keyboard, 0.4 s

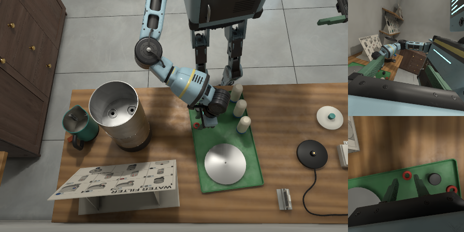R 43 1095 395, -33 94 -5, -14 0 99, 41. L 408 678 627, -99 9 -11, -12 -12 99, 110. Base. Camera 1148, -6 93 36, 100 6 0

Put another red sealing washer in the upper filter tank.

R> a3 f6 w1
